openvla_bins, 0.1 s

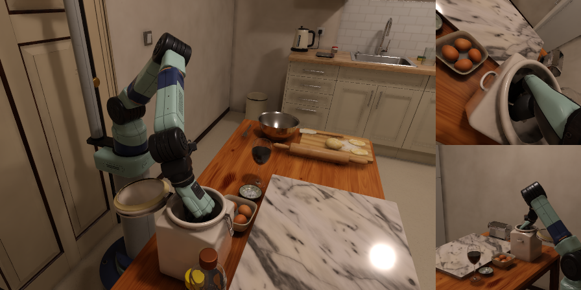R -67 212 750, -28 83 48, 90 40 -16, 0, tips 14 39 123, 23 50 125, 5 53 124, -10 43 56, -22 42 51. Camera 1410, 3 -88 -48

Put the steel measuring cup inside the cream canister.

128 132 130 130 128 128 0 128 128 128 128 128 128 128 128 128 128 128 128 128 128 128
